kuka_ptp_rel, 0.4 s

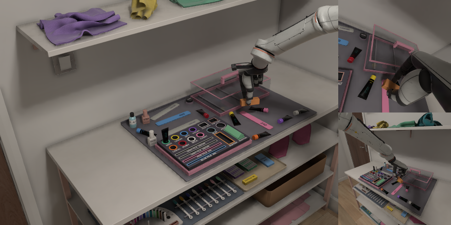R joints 22 27 101 -47 33 52, 649 -294 108, -5 2 -100, 61 -79 -5, 8, tips 21 46 177, 22 86 178, 10 64 89, -15 61 80, -31 60 72. Torso joints 504. Base. Camera 179 1092 931, 45 -72 -52, -86 -51 -5

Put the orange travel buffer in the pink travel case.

PTP_REL {A1 -1.41, A2 -2.03, A3 -0.04, A4 26.09, A5 -4.53, A6 -40.08}
GRIP(0.0)
